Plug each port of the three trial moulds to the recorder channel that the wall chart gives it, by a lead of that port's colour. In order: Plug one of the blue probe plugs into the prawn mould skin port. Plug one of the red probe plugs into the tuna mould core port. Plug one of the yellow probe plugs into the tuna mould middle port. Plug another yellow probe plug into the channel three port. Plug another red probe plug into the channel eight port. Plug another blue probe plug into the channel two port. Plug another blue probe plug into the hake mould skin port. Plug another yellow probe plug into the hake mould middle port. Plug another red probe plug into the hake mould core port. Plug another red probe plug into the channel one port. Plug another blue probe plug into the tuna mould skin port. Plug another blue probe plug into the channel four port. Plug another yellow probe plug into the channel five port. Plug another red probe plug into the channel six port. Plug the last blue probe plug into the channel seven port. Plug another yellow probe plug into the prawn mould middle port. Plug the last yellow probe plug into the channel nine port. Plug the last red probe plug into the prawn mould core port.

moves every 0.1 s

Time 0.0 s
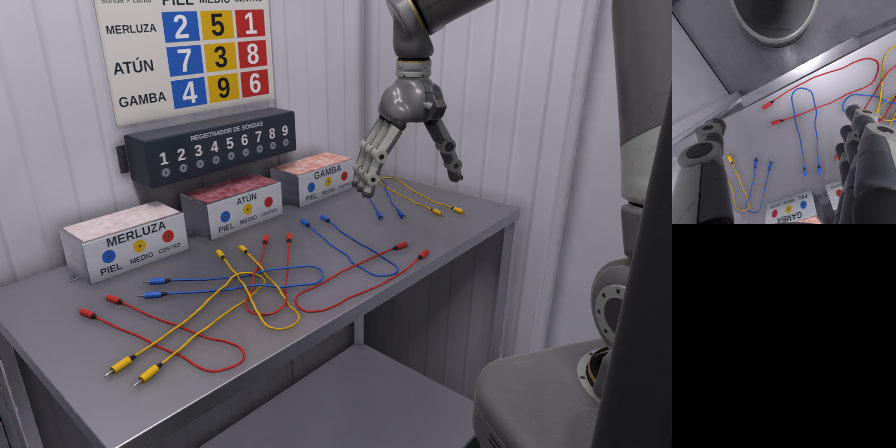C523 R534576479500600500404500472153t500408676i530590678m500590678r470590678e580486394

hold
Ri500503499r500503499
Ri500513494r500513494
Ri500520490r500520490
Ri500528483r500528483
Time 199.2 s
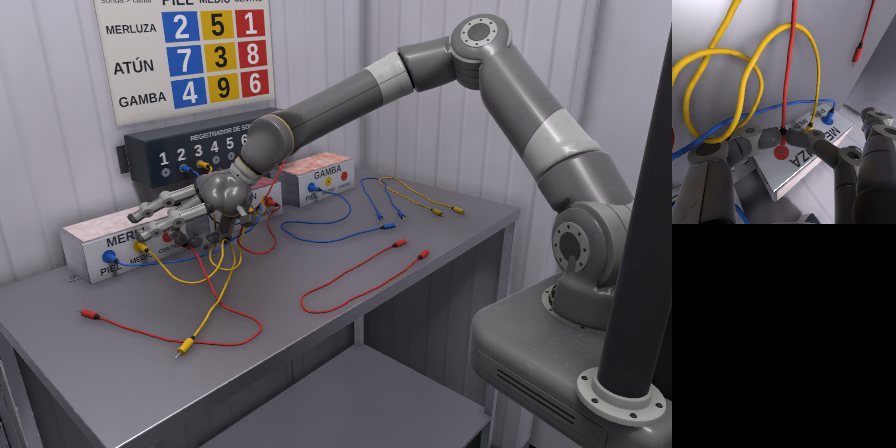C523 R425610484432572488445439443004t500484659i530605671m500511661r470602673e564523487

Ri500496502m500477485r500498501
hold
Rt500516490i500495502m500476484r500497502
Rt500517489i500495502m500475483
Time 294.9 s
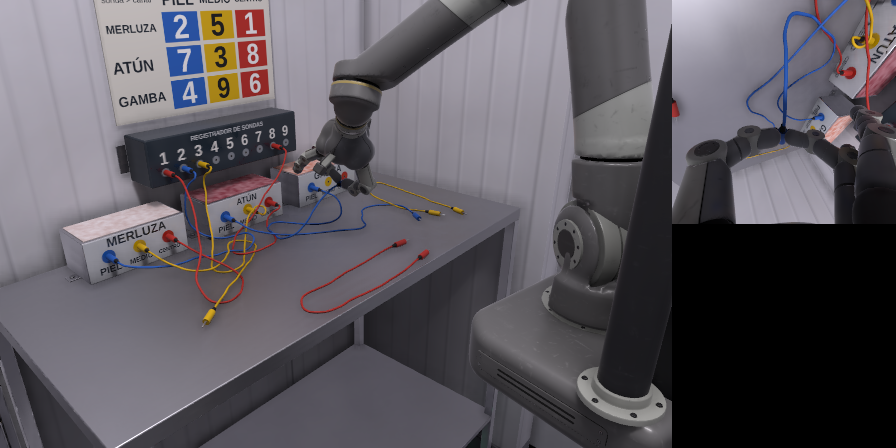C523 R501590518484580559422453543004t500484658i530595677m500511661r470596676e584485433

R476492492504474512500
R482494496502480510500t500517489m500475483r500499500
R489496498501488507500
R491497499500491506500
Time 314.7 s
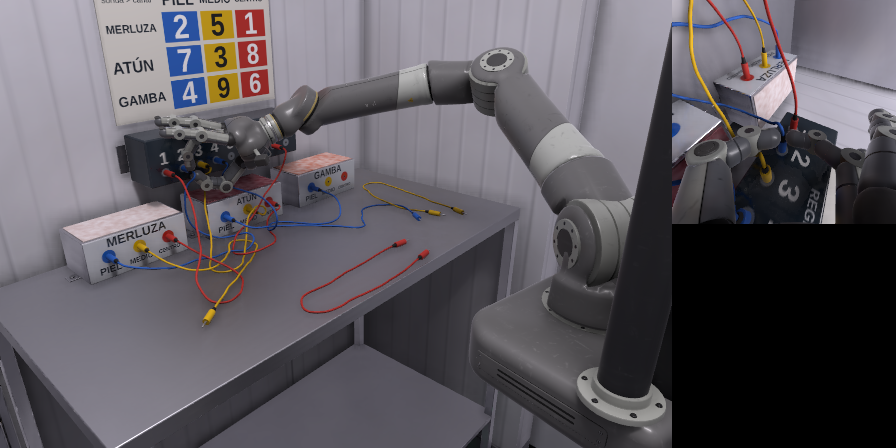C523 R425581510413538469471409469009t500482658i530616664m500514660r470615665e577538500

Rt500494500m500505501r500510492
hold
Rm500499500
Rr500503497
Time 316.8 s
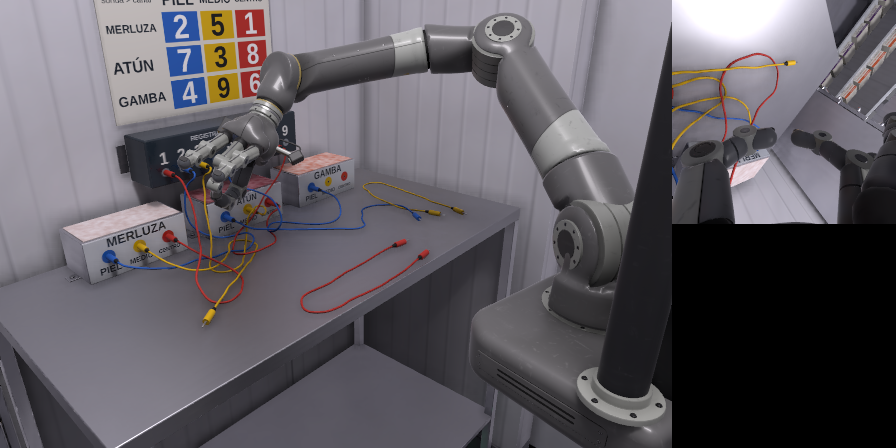C523 R447583467459570442504438422017t500479658i530624657m500519660r470622659e574523490

R498511472515474501500
R499512471515474502500
R499512471514475503500
R499512471514475505500
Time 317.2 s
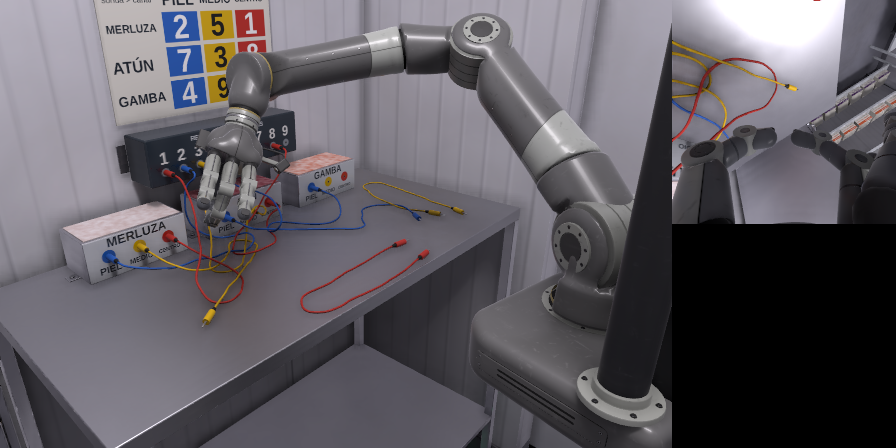C523 R447588456475580445535454418017t500479658i530624657m500519660r470622659e562523486

R499512471513475507500
R500512471512475508500
R500513471511475510500
R501516472510476511500
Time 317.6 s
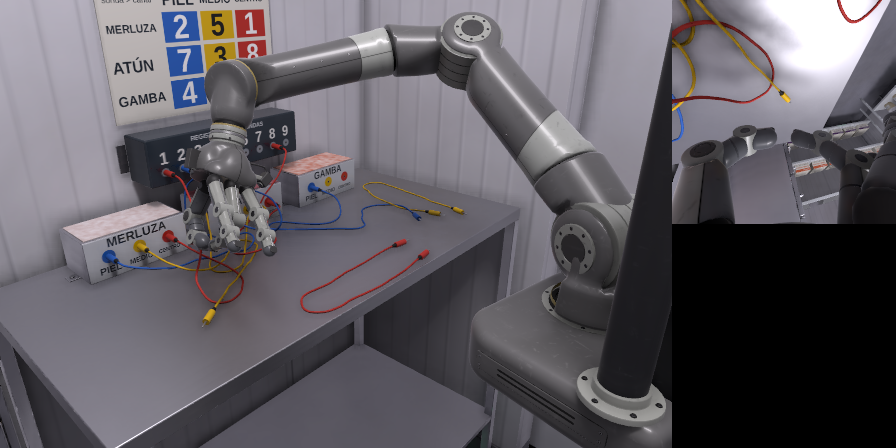C523 R448595442484587454573479435017t500479658i530624657m500519660r470622659e557522483

R501522475508479510500
R500526480506482508500
R500527490503489505500
R501524498
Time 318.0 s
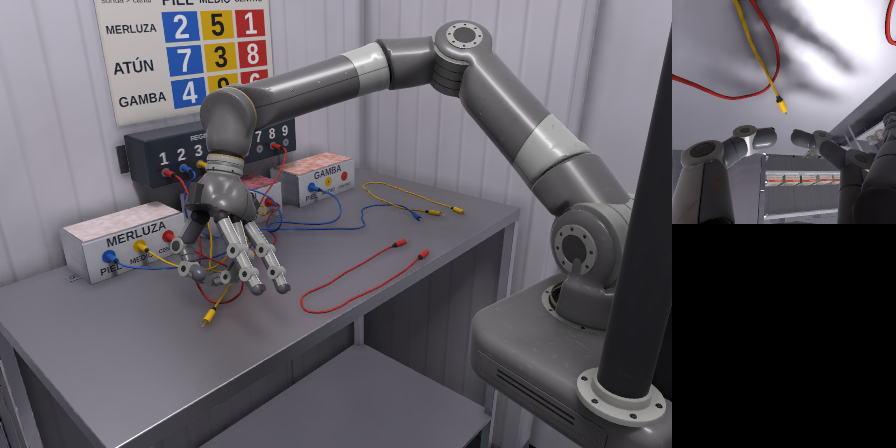C523 R448606435485589457587491452017t500479658i530624657m500519660r470622659e554525484

R502515500
R500506499
hold
hold
hold
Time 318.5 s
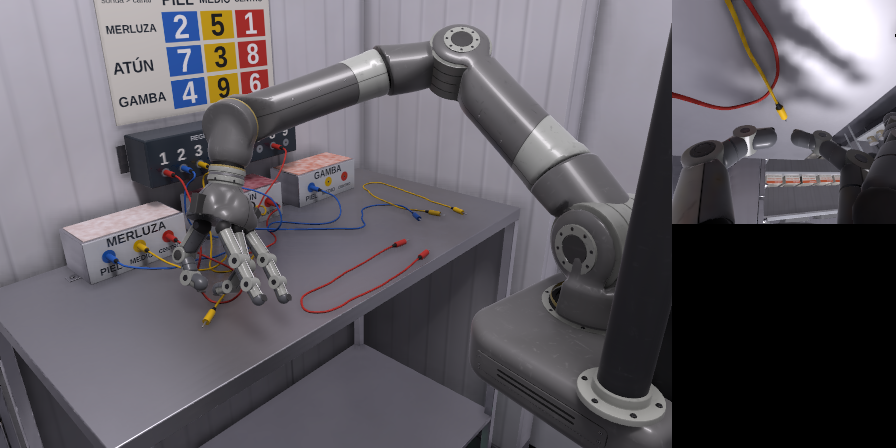C523 R448609435485589456587491451017t500479658i530624657m500519660r470622659e553527485

R500511499500501500500
R500522498
R500523499500501500500
R500518500
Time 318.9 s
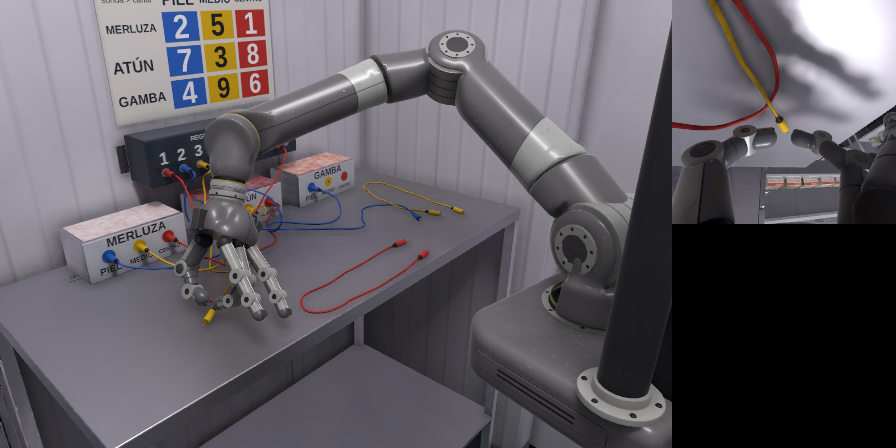C523 R448616435484589457586491450017t500479658i530624657m500519660r470622659e552530486

R501513500
R500508500
R500503500
hold
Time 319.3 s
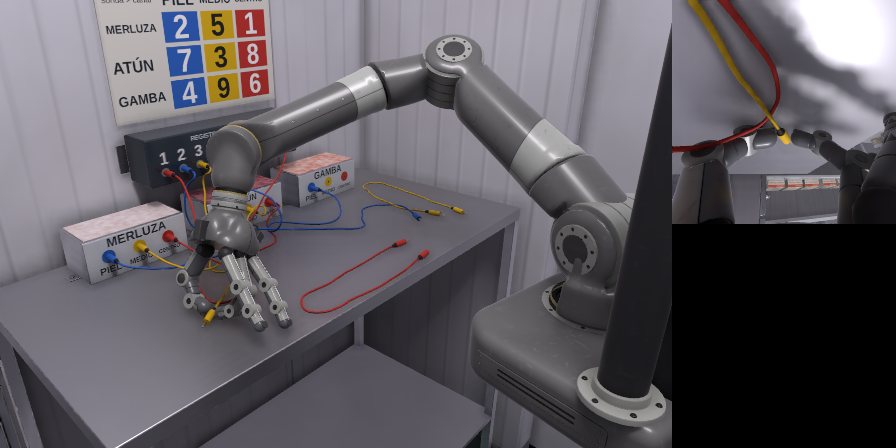C523 R448620435484589457586491450016t500479657i530624657m500519660r470622659e552531487

hold
Rt500502501m500497500r500502498
Rt500504501m500495500
hold
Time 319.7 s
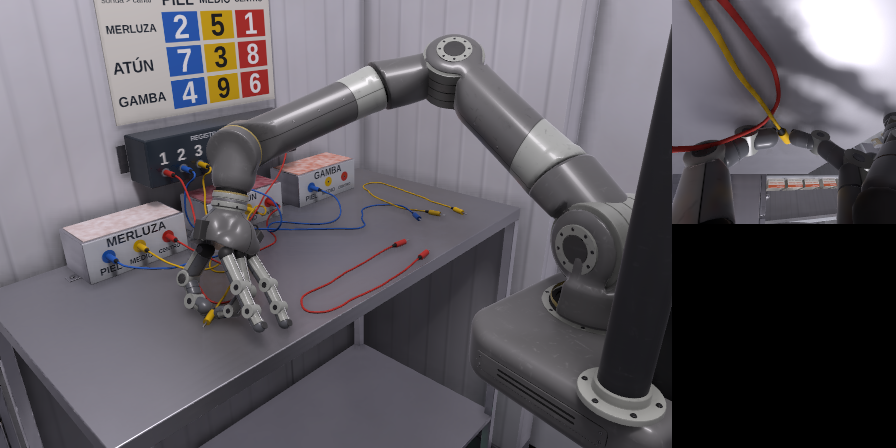C523 R448620435484589457586491450011t500482658i530624657m500516660r470621660e552531487

Rt500504500m500495500r500503497
Rt500504500m500495500
Rt500499500m500499500
Rt500505497i500498502m500491495r500502498
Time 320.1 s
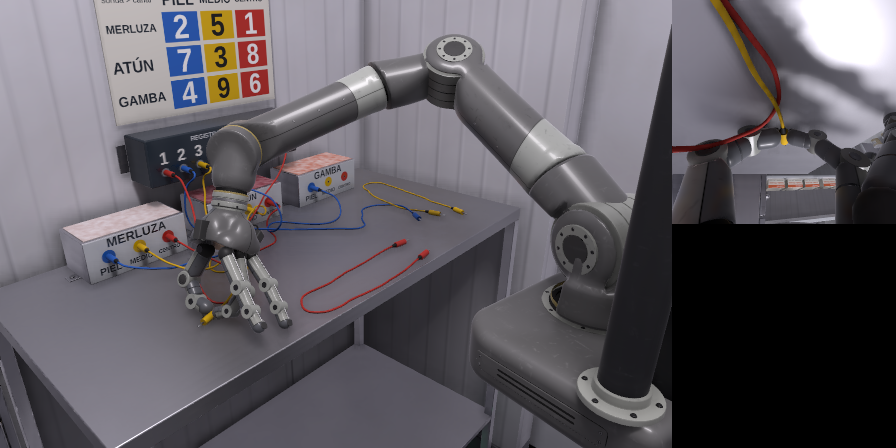C523 R448620435484589457586491450006t500484658i530624657m500513661r470621661e552531487

Rt500509495i500496504m500484490r500499501
Rt500508496i500494505m500486492r500497502
Ri500492506r500497502
Rt500509496i500492506m500485492r500497502
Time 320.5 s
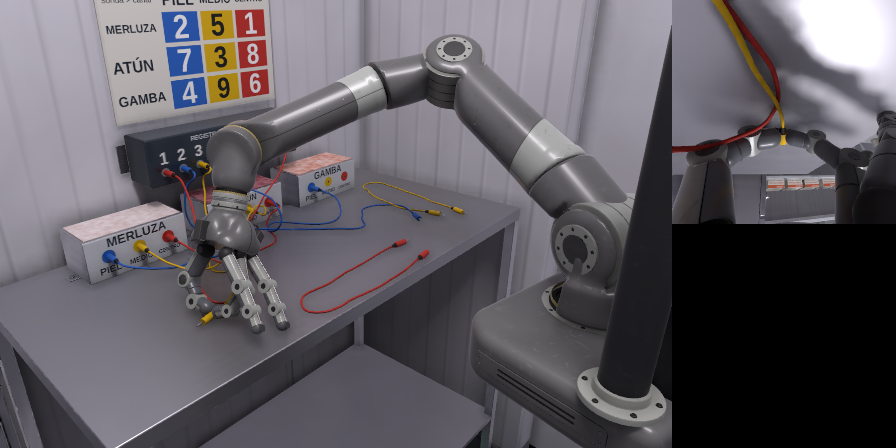C523 R448620435484589457586491450005t500484657i530620661m500512660r470617663e552531487

Rt500509495i500492506m500485491r500493505
Rt500510494m500484490r500492505
Rt500511494i500492506m500483489r500493505
R499500500m500482489r500494504
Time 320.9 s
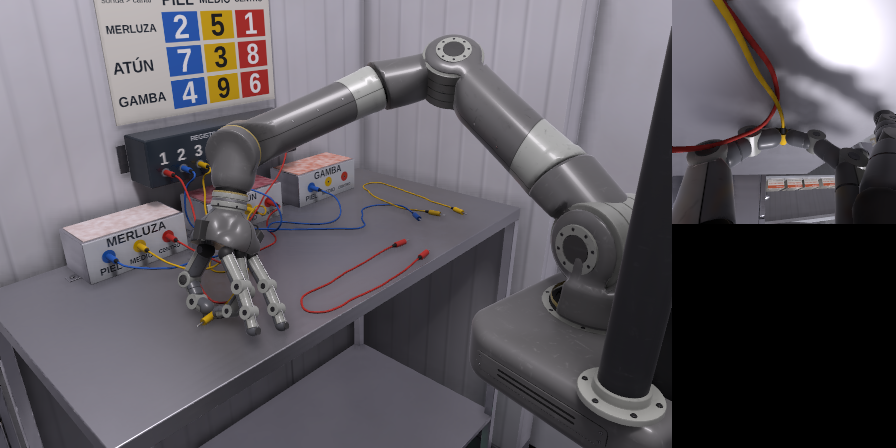C523 R448620435485589456586490450005t500484658i530617663m500512660r470609669e551531487

R499499500m500481489r500494504
R499497500t500512493i500492505m500480488r500496502
R499493501t500513493i500492505m500479487r500497501
R500487502t500514492i500492505m500479486r500497501
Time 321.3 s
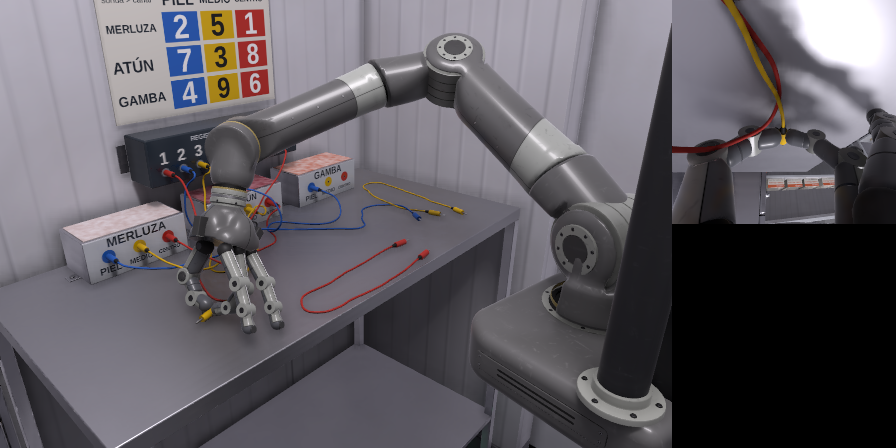C523 R448618435485589457586491450004t500484658i530611667m500512661r470604672e552531486

R501479503i500493505m500478486r500496502
R501473505500502500500t500511493i500492505m500482488r500493504
R503466512498506497500t500508495i500492505m500486492r500492504
R506460520496511494500i500491504
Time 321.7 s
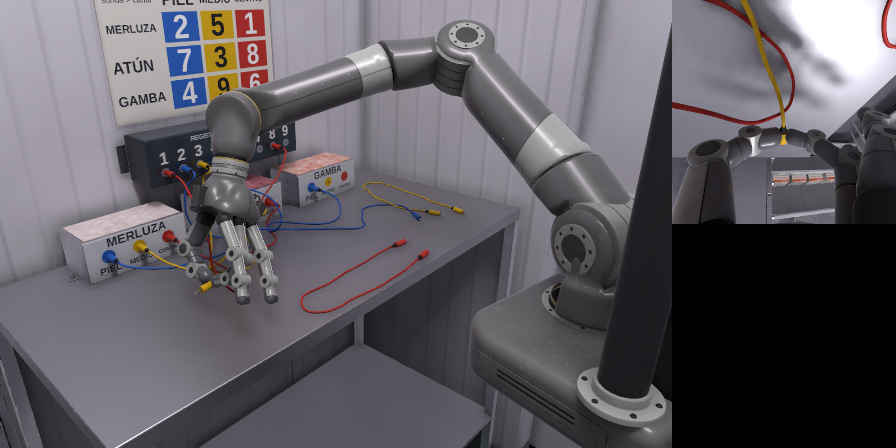C523 R449604439484588456582488445004t500485658i530601673m500512661r470596676e555525485

R508465529494517492500t500510494m500484490
R510475535492522490500t500511494i500495502m500482489
R510483538489524490500t500513493m500479487
R510488538488524490500t500514492m500477485
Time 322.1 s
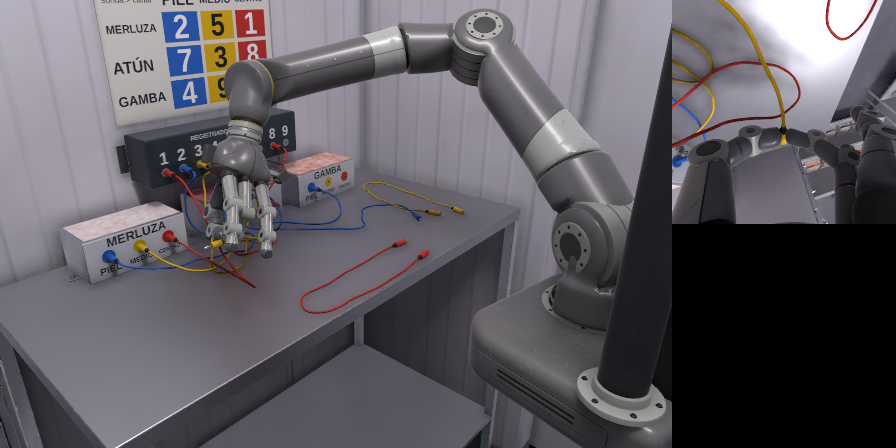C523 R453594454481585451557469424004t500485658i530595676m500512661r470595676e563521485

R511490537488524491500t500515490m500475483
R511490536488524493500t500516489m500474481
R512490536487524495500
R512490537486523496500
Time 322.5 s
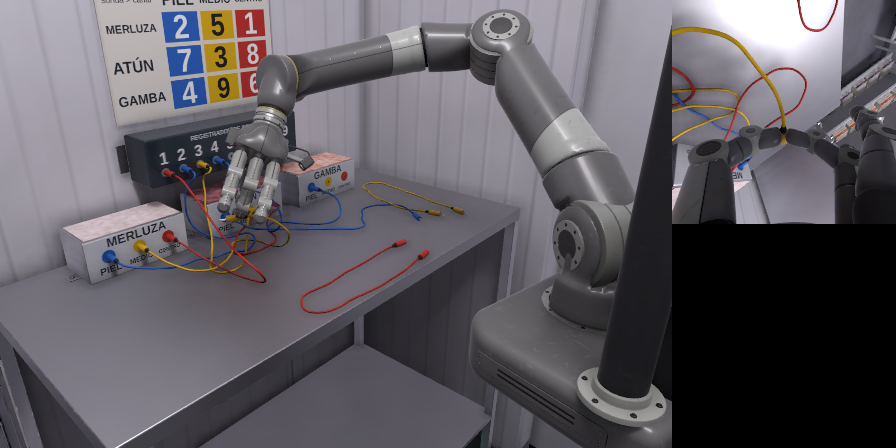C523 R457589470470577444522449417004t500485659i530595676m500512661r470594676e572522489

R511490537486523497500
R511490536486524499500
R512490535486524500500
R513491535486524502500
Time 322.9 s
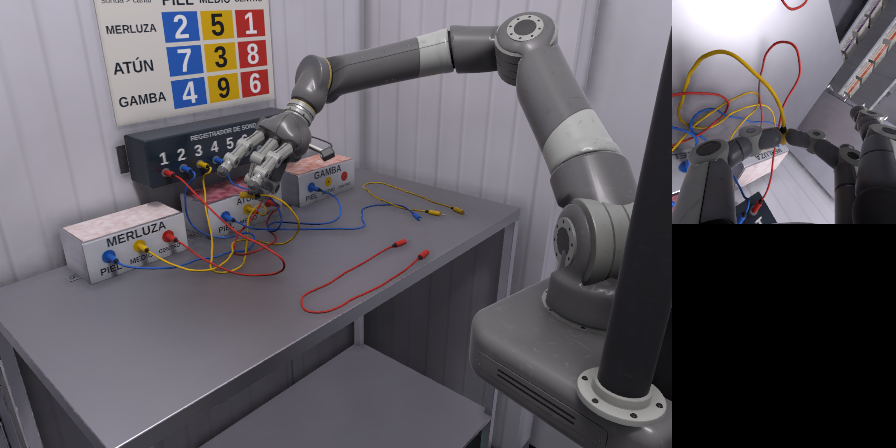C523 R461584487451566443492431428004t500485659i530595676m500512661r470594676e585523493

R512491535486524503500
R512490535486524504500
R511491536487524506500
R508492538488524507500
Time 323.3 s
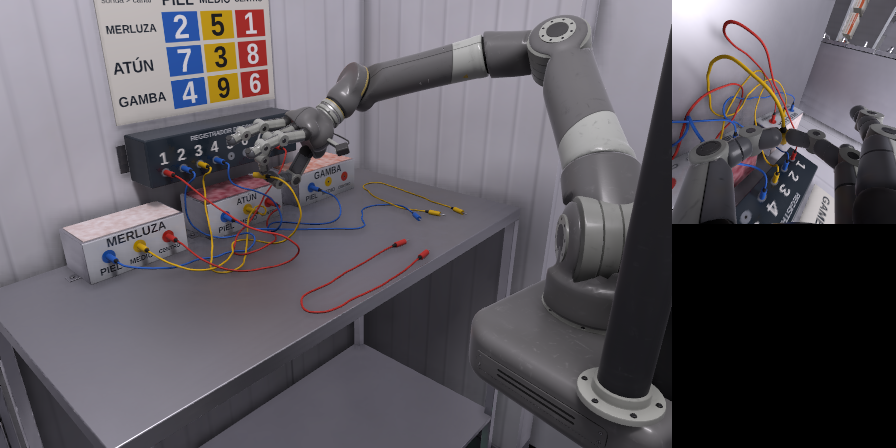C523 R465580503428551453473417450004t500485659i530595676m500512661r470594676e600525494

R502494541489522508500
R494496544490520508500
R485501541494514506500
R479504534498507503500
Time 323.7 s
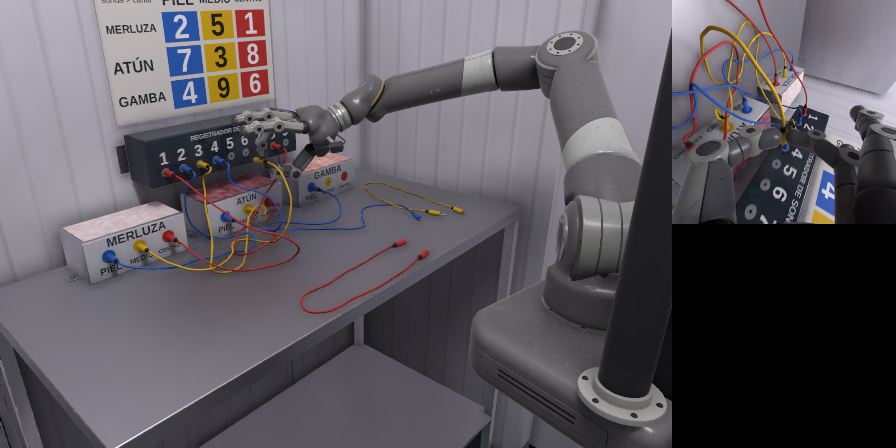C523 R461578519414540467471410468004t500485659i530595676m500512661r470594676e606531498

R480505524499503501500
R485504516500501501500
R492502508t500515490m500475483
R494501503t500514491i500499501m500477485r500499500
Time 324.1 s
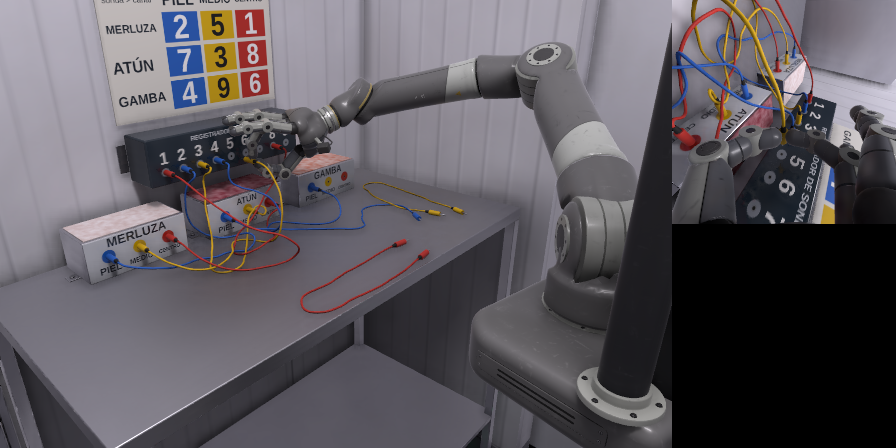C523 R454580527413538468471409470004t500485659i530595676m500512661r470594676e599536501

R496500501t500510493i500497502m500483489r500497501
Rt500508495m500486492
R500500500i500499500r500499500
Rr500501500
hold
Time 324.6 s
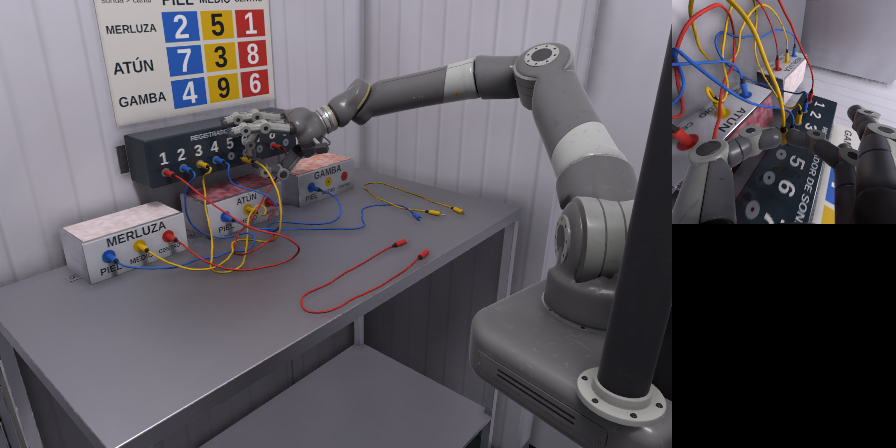C523 R454580527413538469471409469004t500485659i530592677m500512661r470593677e598536501

hold
R495500504499502501500i500502499r500501500
R490501509498503502500
R489502510498503502500
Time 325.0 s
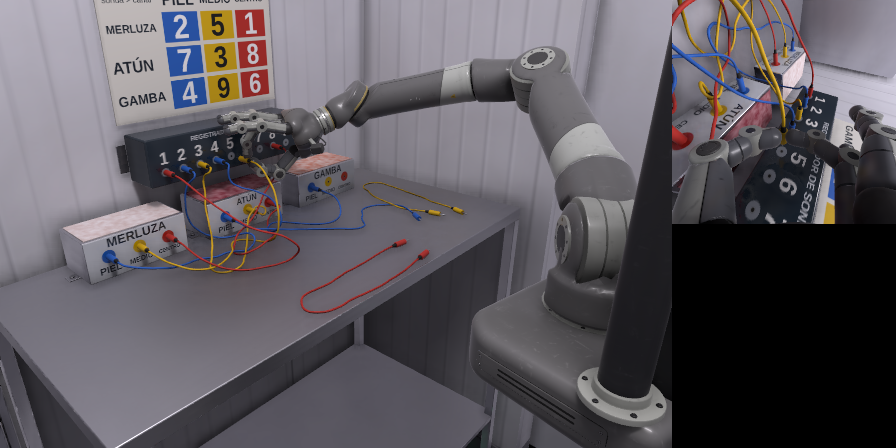C523 R451580530412536470472408472004t500485659i530594676m500512661r470594677e597538502

R490501510498503502500
R493500507
R495500505
R496500504
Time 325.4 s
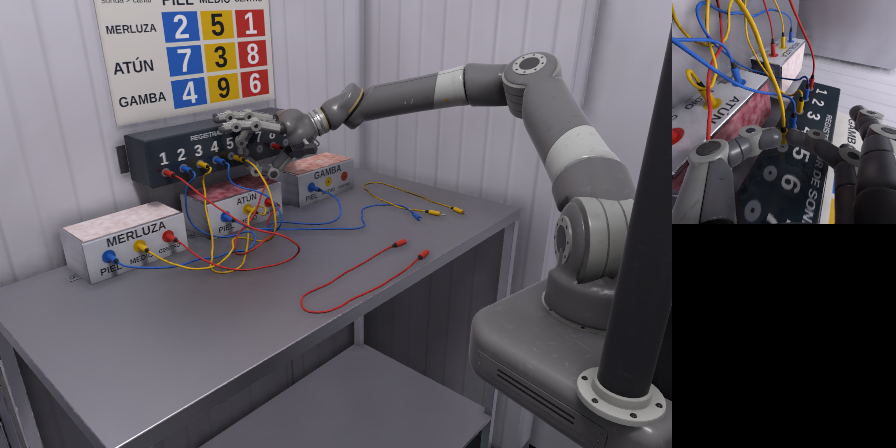C523 R448581533411535471473407474004t500485659i530594676m500512661r470594677e594540503

R496500504
R497500504
R497500503t500509495m500485491
Rt500511494m500482489
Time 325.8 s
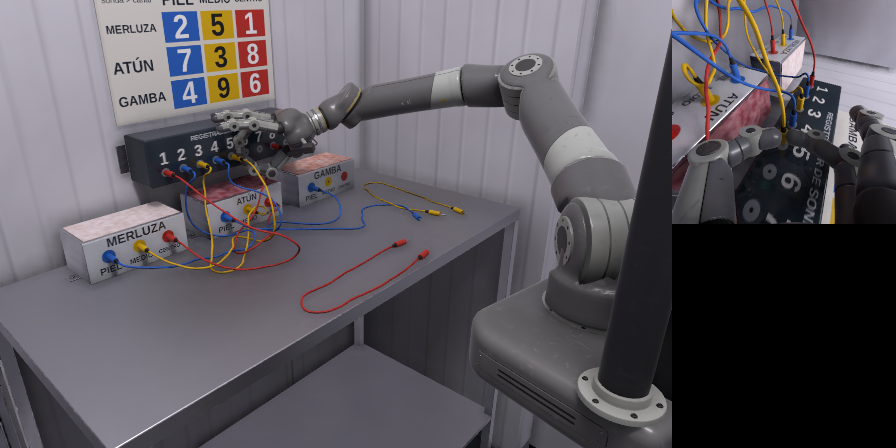C523 R447580534411535471473407474004t500485659i530594676m500512661r470594677e592541503

Rt500512492m500480487
Rt500514491m500478485
Rt500515490m500476483
Rt500517489m500474481
R498500502
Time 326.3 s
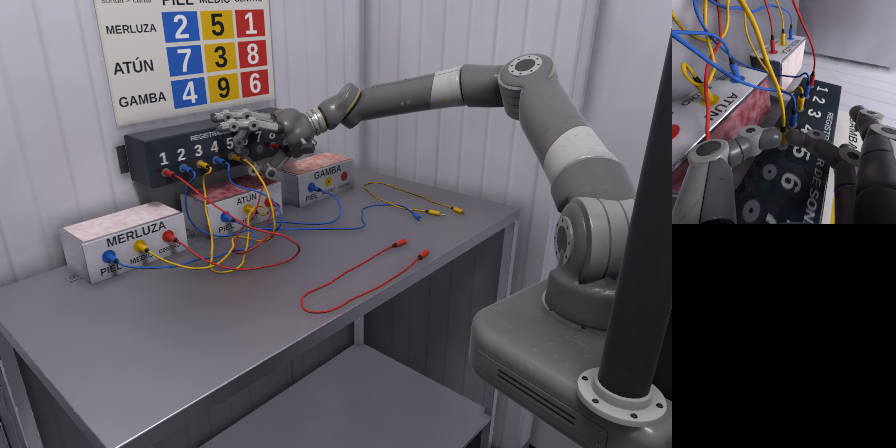C523 R446581534411535471473407474004t500485659i530594676m500512661r470594677e592541503

R497500504
R495500506
R495500506
R494500507
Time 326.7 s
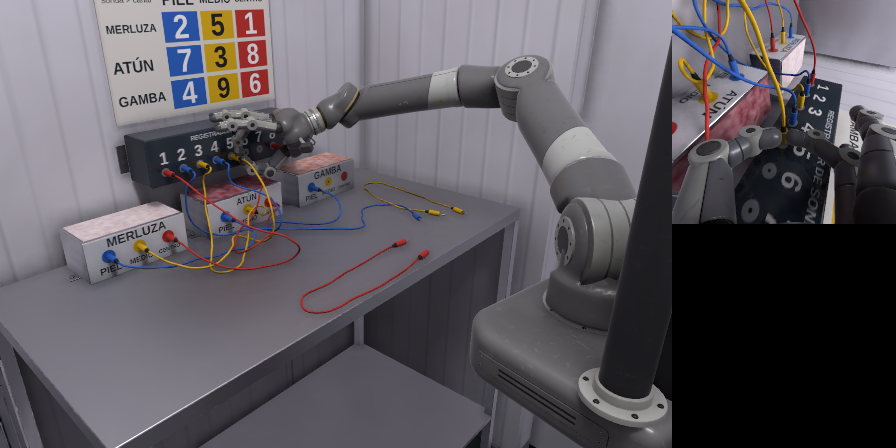C523 R446581535411535471472407474004t500485659i530594676m500512661r470594677e590542504

R493500508
R494500508
R495500506
R495500505
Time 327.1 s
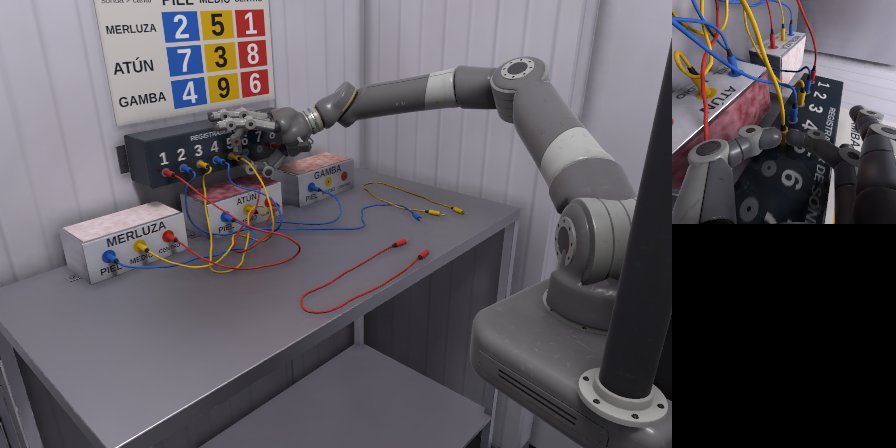C523 R445580536411535471472407474004t500485659i530594676m500512661r470594677e588542504

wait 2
R498500502t500516489i500502499m500475483r500502499
R500500500t500509493i500512494m500485490r500512494
R501500499t500499498i500522488m500499497r500517491
Rt500494499i500522487m500506499r500526483
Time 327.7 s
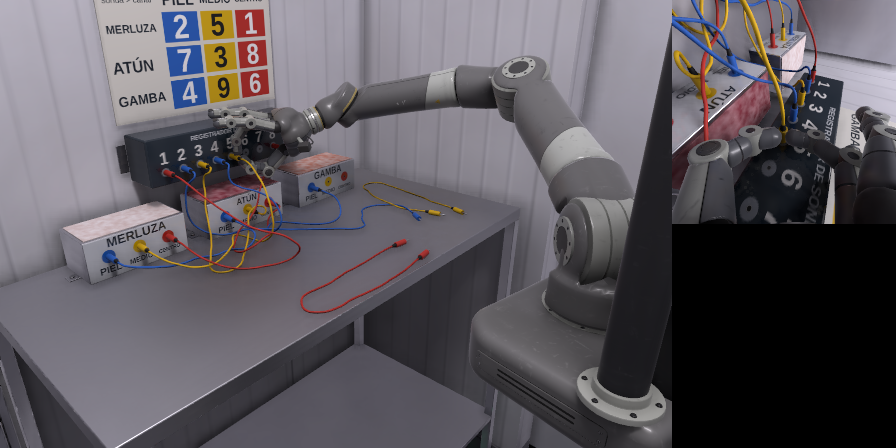C523 R445580536411535472472407474004t500484659i530605671m500512660r470604672e589542504

Ri500516489m500508500r500520486
R502499499t500494500i500511491m500508501r500511491
R511498493t500496500m500503501r500505495
R523497484r500504496
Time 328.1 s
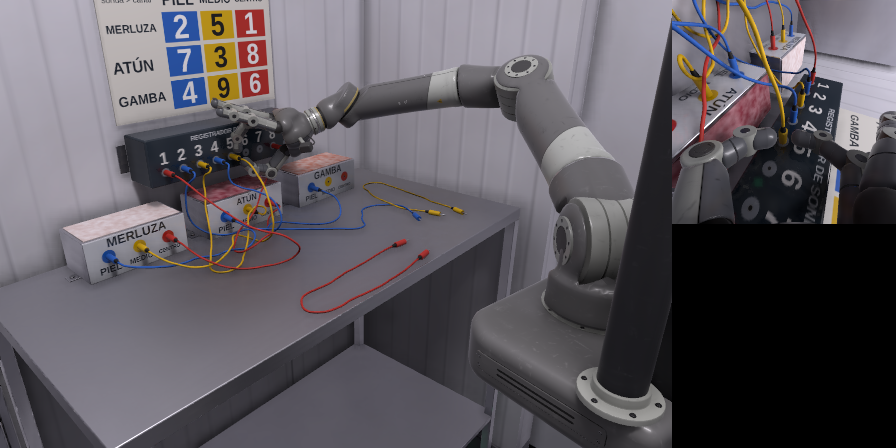C523 R446580535411535472472407474018t500478658i530623659m500519660r470620661e592541503

R535494473m500499500r500505496
R540492464t500501500
R541485464502501495500
R541481469505502489500
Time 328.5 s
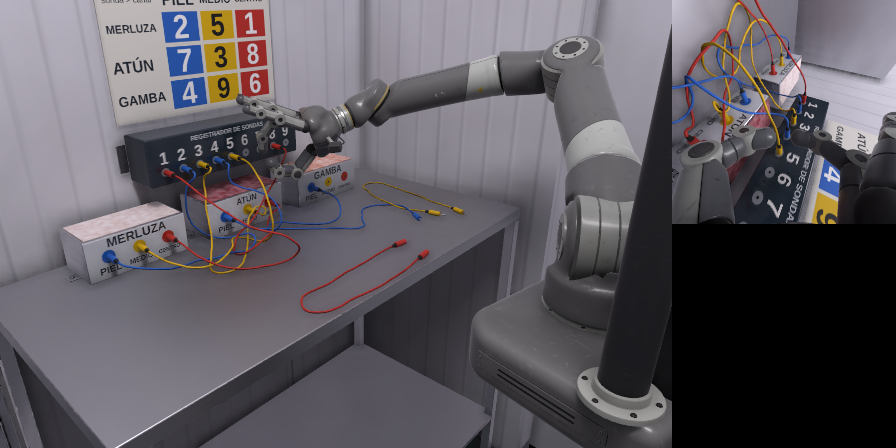C523 R464576522411537474470408473017t500478658i530624657m500519660r470624657e611530496

R540490475508504482500e515441450
R538504482510506476500e503444448
R537511487510507472500e492449448
R536513488509507471500e484456451
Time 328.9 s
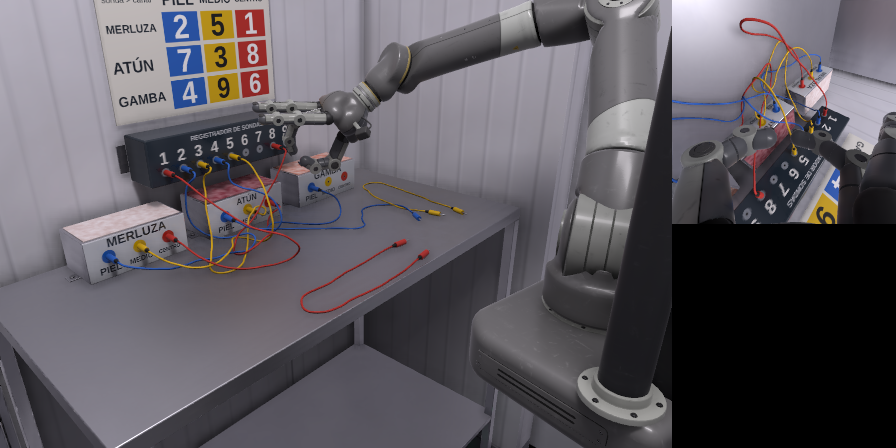C523 R481577514426566489441427465017t500479658i530624657m500518660r470625657e616506474

R534513489507507472500e476462452
R533513490506507473500e466465452
R533513490505508472500e460470452
R534513489504510471500e458477457
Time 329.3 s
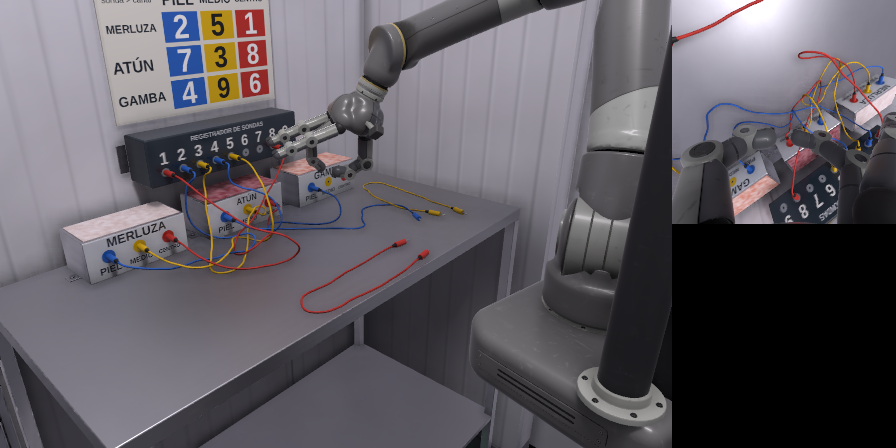C523 R497584510457590504414460467017t500479658i530624657m500518660r470625657e604491453

R535513490502515474500e464484464
R534512491501521479500e474489473
R531511492500525486500
R526509493500528493500
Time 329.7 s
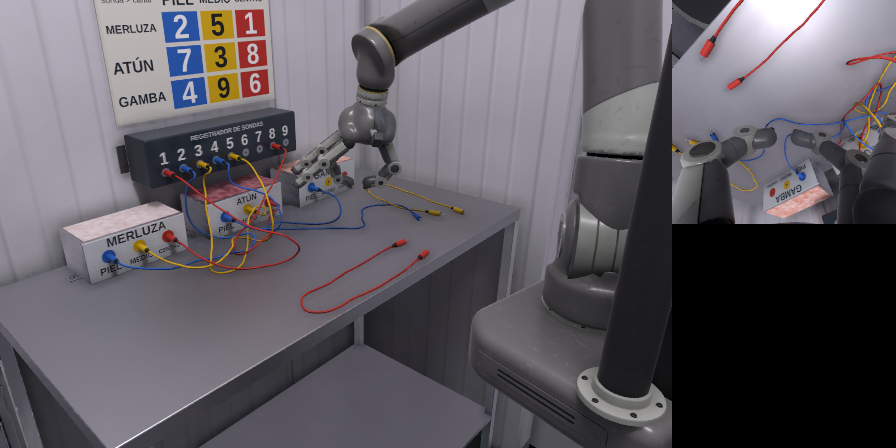C523 R513590507488598514401488495017t500479658i530624657m500518660r470625657e593486440

R522509493501529497500
R520508493503529498500
R518508493506529497500
R518507494509528495500
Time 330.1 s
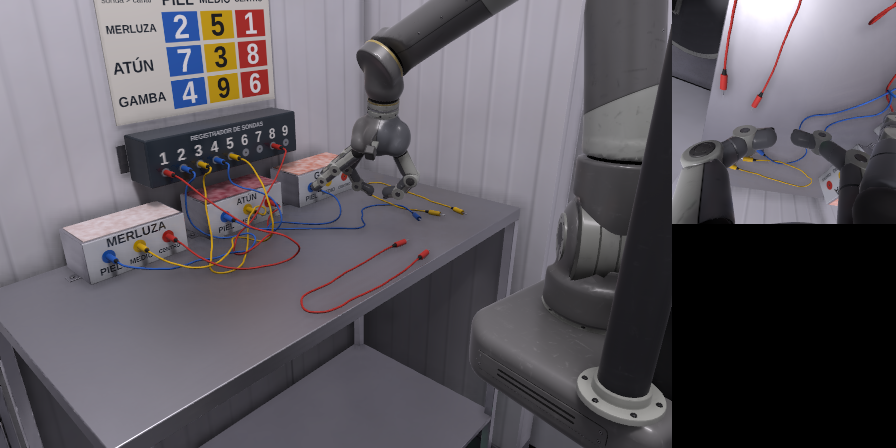C523 R521593504497598520406491533017t500479658i530624657m500518660r470625657e589484429

R516507494510526493500
R515509494511524491500
R513515496511522490500
R510522497509519491500
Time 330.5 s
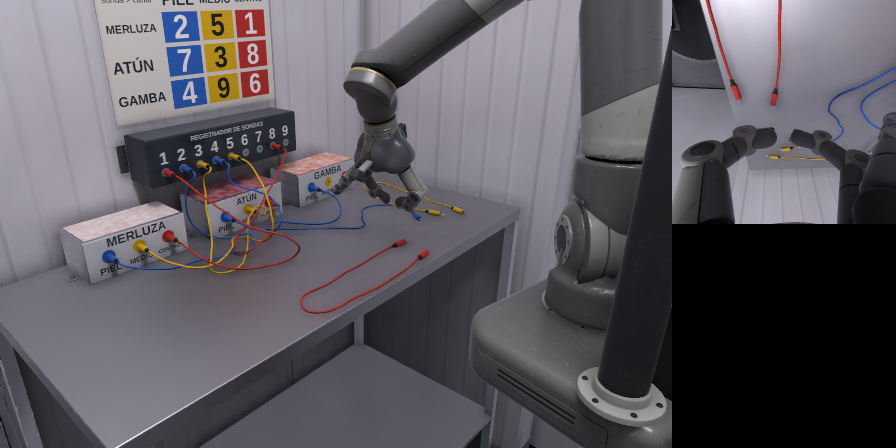C523 R530598502520592533428491568017t500479658i530624657m500518660r470625657e587485433

R506526497506512493500
R501525497
R499518498e498507520
R501509501
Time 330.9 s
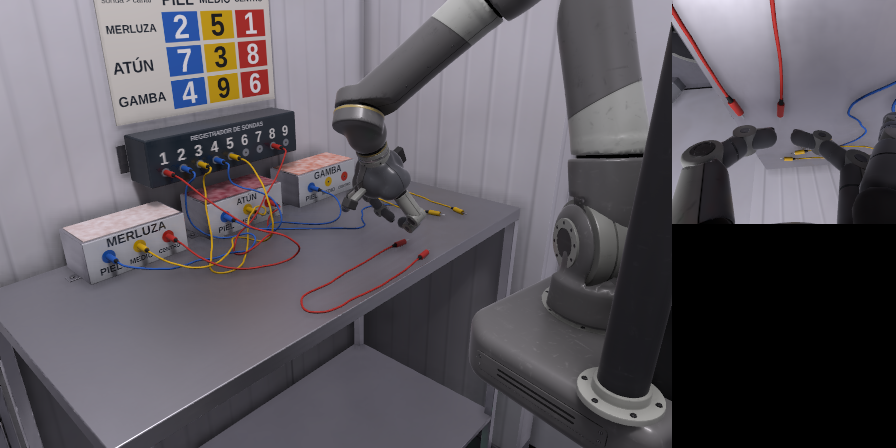C523 R531608501529589536435491575017t500479658i530624657m500518660r470625657e584488445

hold
hold
hold
hold
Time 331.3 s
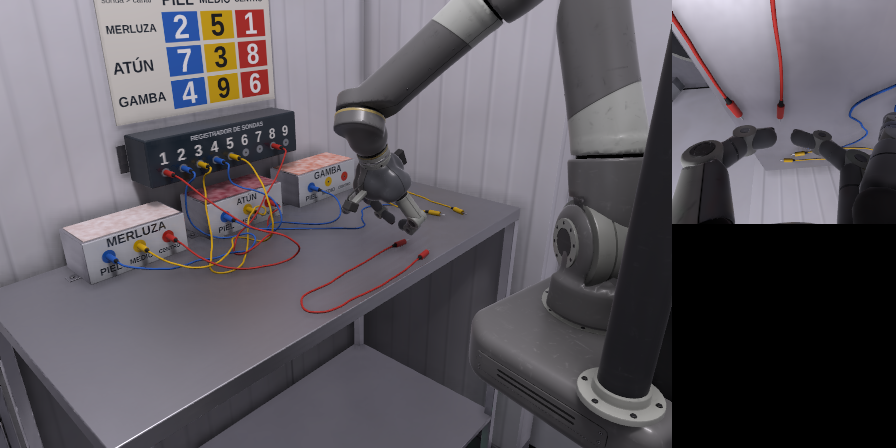C523 R531609502529589536435491575017t500479658i530624657m500518660r470625657e584489446

R500511500500502500500
R499522499500503500500
R499524500500502500500
R499519499
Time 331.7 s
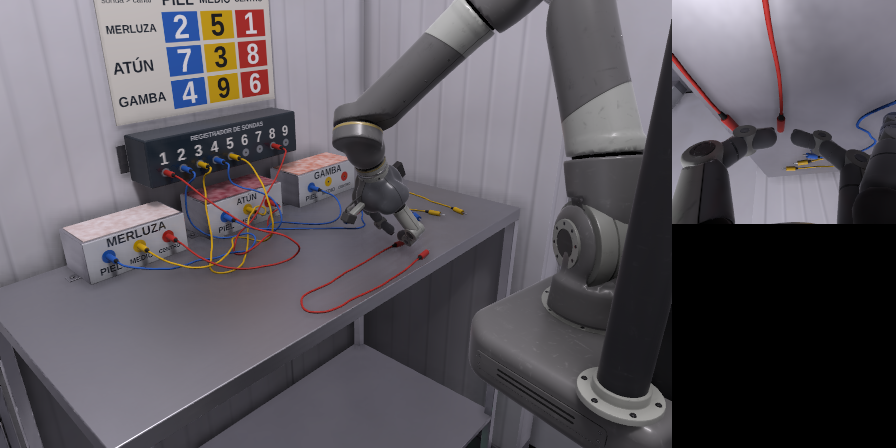C523 R531616502531589535437492577017t500479658i530624657m500518660r470625657e582492453

R500513499
R500508500
hold
R500501500
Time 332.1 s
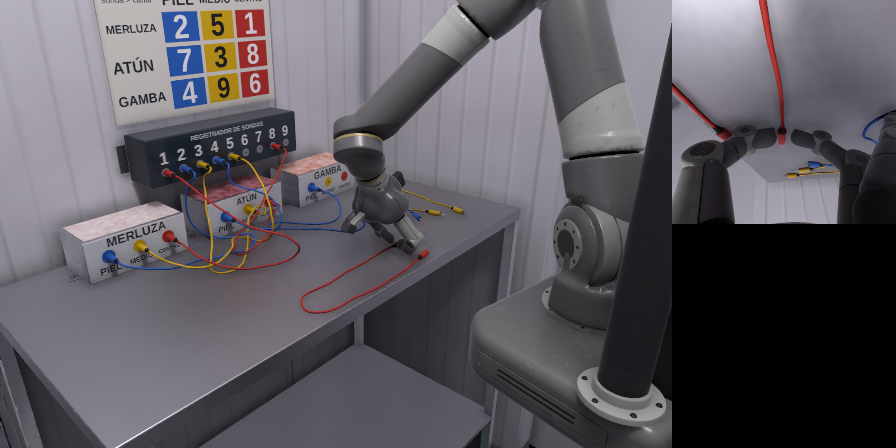C523 R531620501530589535437491577017t500479657i530625657m500518660r470625657e581493455

R500501500
hold
Rt500503501m500495500
Rt500504501
Rm500495500
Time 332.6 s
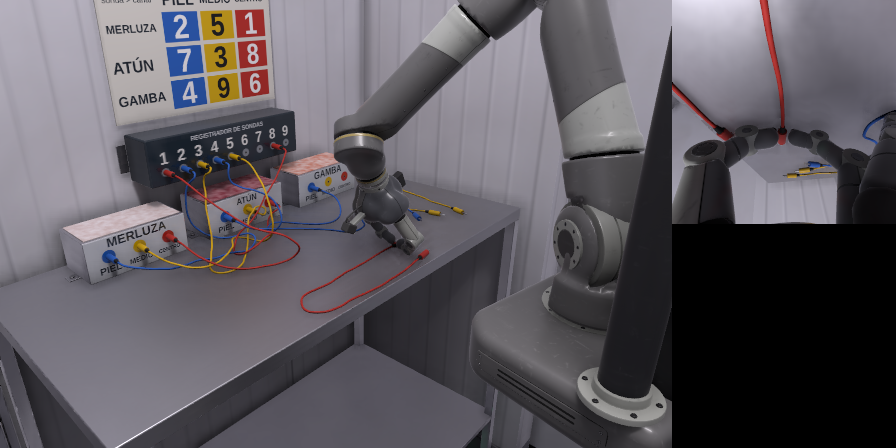C523 R531620501530589535437491577011t500481658i530625657m500515660r470625657e581493455

Rt500504500m500495500
Rt500504500m500495500
Rt500501500m500495500
Rt500502499i500499501m500494497r500498501
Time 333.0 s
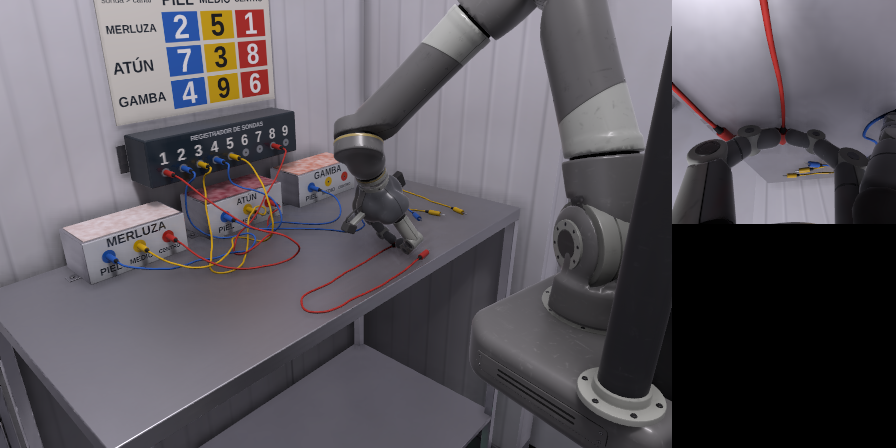C523 R531620501530589535437491577005t500484658i530625657m500511661r470625657e581493455

Rt500503498i500497503m500494496r500497503
Ri500496503m500493496r500495504
Rt500504498i500496504r500494505
hold
